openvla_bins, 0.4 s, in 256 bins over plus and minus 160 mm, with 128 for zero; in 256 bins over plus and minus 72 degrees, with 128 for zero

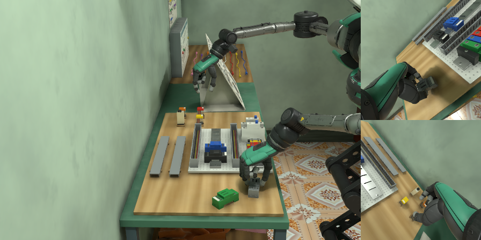R 93 -120 1650, 4 93 37, -96 14 -23, 23, tips 15 20 124, 15 73 125, 6 43 75, -10 40 66, -22 39 60. L 209 174 1195, 4 93 37, 97 5 -23, 14, tips 15 -25 125, 15 -66 126, 6 -44 74, -10 -40 66, -22 -39 59. Base. Camera 664, -5 -93 -38

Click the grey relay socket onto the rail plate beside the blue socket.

128 128 128 128 128 128 62 128 128 128 128 128 128 128 128 128 128 128 128 128 128 128 127 123 129 128 129 128 0 129 116 124 130 139 123 128 128 124 128 128 125 128 127 126 128 128 128
